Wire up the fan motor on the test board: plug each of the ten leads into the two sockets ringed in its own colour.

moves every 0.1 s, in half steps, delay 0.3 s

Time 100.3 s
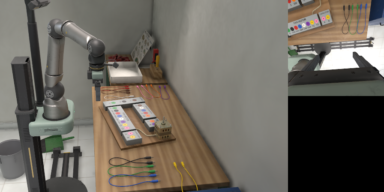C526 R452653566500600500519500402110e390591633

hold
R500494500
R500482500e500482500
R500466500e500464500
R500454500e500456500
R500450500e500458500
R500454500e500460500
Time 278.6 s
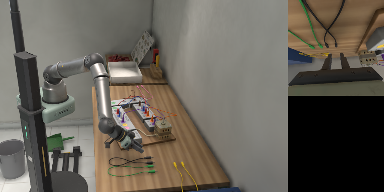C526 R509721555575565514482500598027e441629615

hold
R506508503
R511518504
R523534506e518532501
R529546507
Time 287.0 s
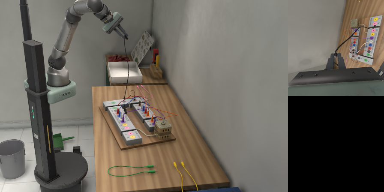C526 R481600639567572519437568462011e397586702

R500502557484480497500
R500504569482480497500
R500504581482480497500
R500504593482478497500
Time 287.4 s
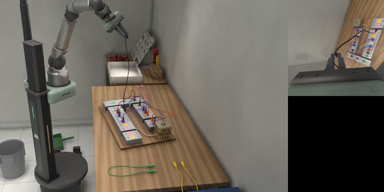C526 R481601648566572520443565450011e393583707

R501508602482478497500
R501508614483480495500
R501506624483480495500
R502508632482478497500
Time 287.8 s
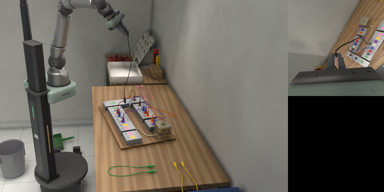C526 R481602667565573520455559433011e382577717

R503508638482478497500
R502508642482478497500
R500508642484478497500
R503510638485478495500
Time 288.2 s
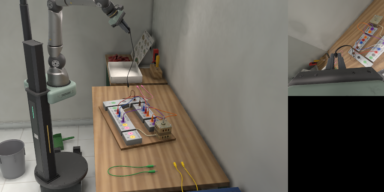C526 R482604695564574521469550419011e365574721

R503508636483478495500
R501506628483478495500
R500508618485478495500
R503508604485478495500
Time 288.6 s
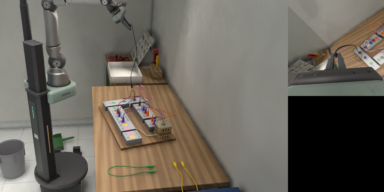C526 R482606723563575521483540410011e356574722

R502506594484478497500
R502506582485478495500
R500512571485478495500
R500528559485478495500
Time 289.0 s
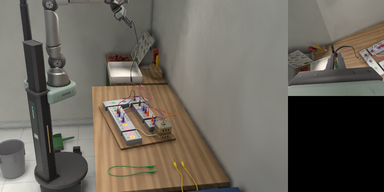C526 R482607749562575522499528404011e357574723

R500548547483478495500
R500576535483478495500
R500600524485478495500
R500620512489482496500
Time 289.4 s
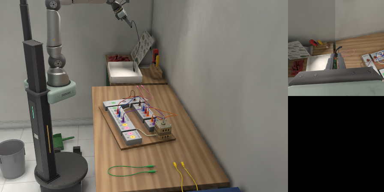C526 R482612767561576523519514403011e360574726

R498628500490486496500
R498632489492490499500
R497630481496494499500
R498622465498498500500
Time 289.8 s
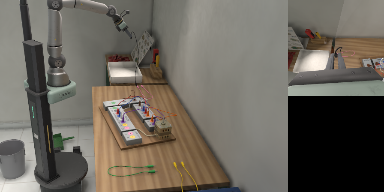C526 R482635771560576523533503406011e363574727

R496608451
R496586440
R494564438
R494556438
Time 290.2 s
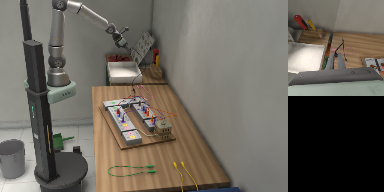C526 R482663765560577523537500407011e370575730

R497552435
R496548430
R494546426
R493550410
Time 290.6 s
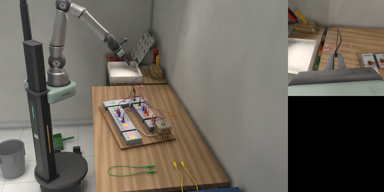C526 R481678752560577523537499407011e376576729

R494552390
R492548379
R493546377e543516452
R492550383
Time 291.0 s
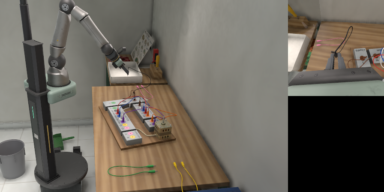C526 R480688736559577523537500407011e382577724

R492558391
R494562414
R495558434
R497546457
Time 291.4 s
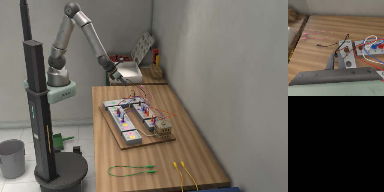C526 R478699709559577523537500407011e393581715

R498530477
R499516492
hold
hold
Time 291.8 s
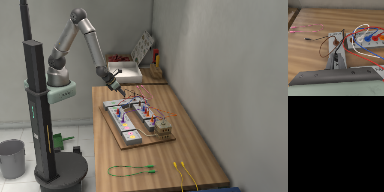C526 R477712693559577523537500407011e404588705

hold
hold
R500510502
R498522502
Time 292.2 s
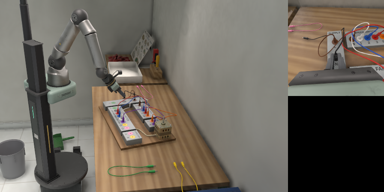C526 R477713692559577523537499407011e406589704

R500524500
R500518500
R500510500
hold
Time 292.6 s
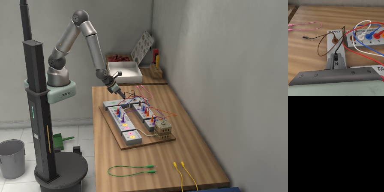C526 R477716693559577523537499407011e407590704

hold
hold
R500510500
R500520500
R500526500
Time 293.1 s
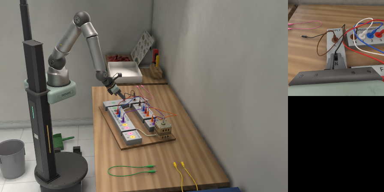C526 R477718693560577523537500407011e409592703

R500526500
R500522500
R500518498
R500508498
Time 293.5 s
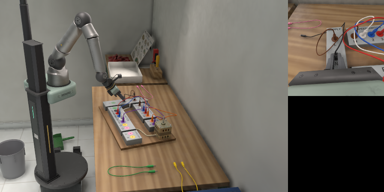C526 R477720693560576524537499407011e411593702

R500498498
R500496500
hold
R500494498
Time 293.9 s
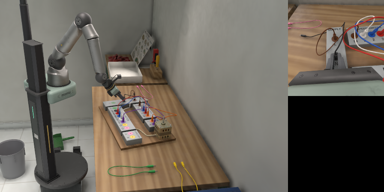C526 R477720693561576524537500407011e411594702

hold
hold
R500498498500500498512
hold
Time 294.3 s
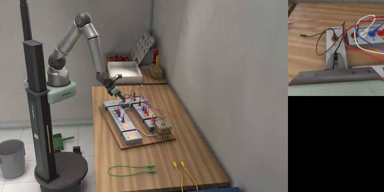C526 R477720693559577523537500407011e411593703

R498500500
R498500502
R492490499
R487476494
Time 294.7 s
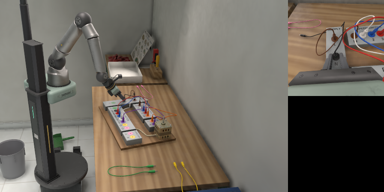C526 R477720693559577523537500407023e411593702

R481456493
R477438492
R479424494504502503500
R484418501507504505500
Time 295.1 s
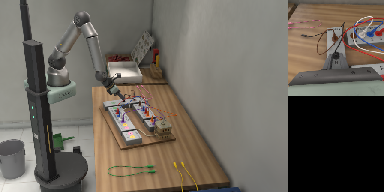C526 R475717692560577523537500407023e408591703

R497430516516510511500
R511448530525516519500
R525474545534522528500
R529492554541526535500
